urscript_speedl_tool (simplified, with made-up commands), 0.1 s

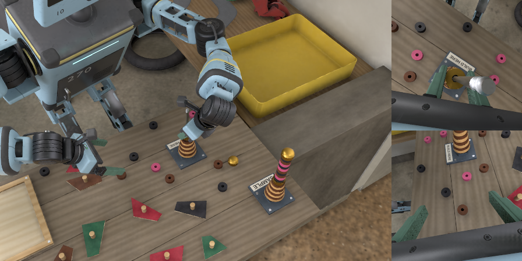R -237 916 636, 59 71 38, 54 0 -84, 110. L -18 913 731, -42 84 34, 62 -1 79, 35. Base. Camera 1033, 1 78 63, 100 -1 0

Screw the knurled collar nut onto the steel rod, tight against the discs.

right: speedl(in_tool([0.000, 0.000, 0.000, 0.00, 0.00, 0.00]), a=5)
right: rq_move(0)
left: speedl(in_tool([-0.003, 0.010, -0.001, -0.97, 0.00, 1.49]), a=5)
left: rq_move(196)
set_base([0.000, 0.000, 0.00])
